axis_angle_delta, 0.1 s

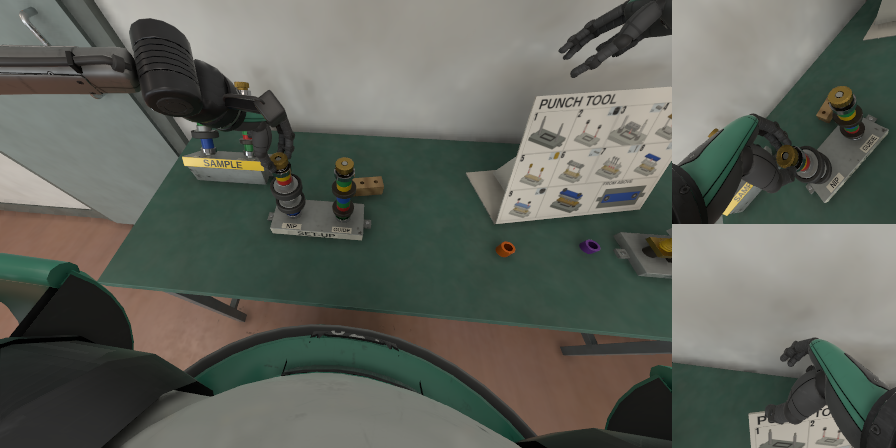R 659 -379 317, 9 50 -86, 99 -17 0, 70, tips 15 4 124, 24 89 125, 6 89 125, -10 40 66, -21 40 59. L 417 172 218, -1 1 -100, -97 25 1, 28, tips 14 -26 124, 24 -69 125, 6 -68 125, -10 -41 57, -22 -41 53. Base. Head 8 55. Camera 100 11 525, 52 8 -85, 14 -99 -1

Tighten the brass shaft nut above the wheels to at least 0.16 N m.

right position: 0.0 -0.1 0.0; thumb: 0.0 0.0 0.0; index: 0.0 0.0 0.0; middle: 0.0 0.0 0.0; ring: 0.0 0.0 -0.1; little: 0.0 0.0 -0.1
left position: -0.1 -0.2 0.1; rotation: -0.02 0.00 -1.00 23.0; gripper: 1.3; thumb: 0.3 -1.9 -0.5; index: -0.2 1.0 -0.2; middle: 0.0 1.2 -0.4; ring: 0.0 0.0 -0.1; little: 0.0 0.0 -0.1
base: 0.0 0.0 0.0
